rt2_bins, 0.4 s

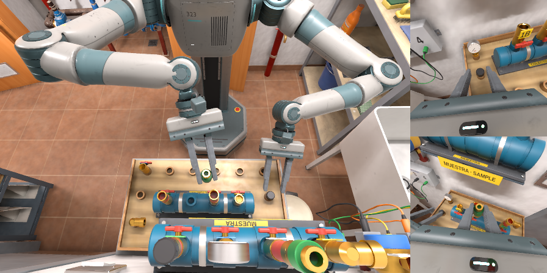R 701 23 272, 72 21 -66, 28 -96 0, 28. L 681 245 79, 77 -6 -63, -8 -100 0, 46. Base. Camera 835 49 796, -43 -6 -90, -5 100 -4

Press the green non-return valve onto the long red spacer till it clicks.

0 148 135 121 127 128 129 218 128 128 128 128 128 128 163 128 128 128
